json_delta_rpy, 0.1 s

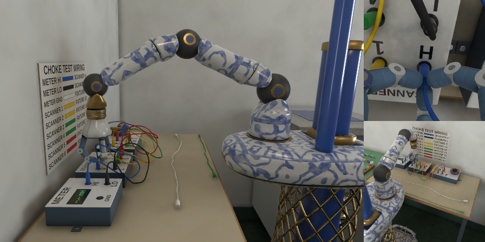R 650 87 879, 1 -1 -100, 40 91 -1, 7, tips 0 -11 132, 10 6 132, -9 6 132. Base. Camera 410 951 1210, -4 -98 -21, -100 3 3

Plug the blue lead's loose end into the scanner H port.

{"arm": {"position": {"x": 0.6, "y": -0.1, "z": 1.0}, "grip": 0.00, "index": {"index_x": 1.5, "index_y": 0.6, "index_z": 2.2}, "middle": {"middle_x": -2.1, "middle_y": 1.9, "middle_z": 1.9}}}
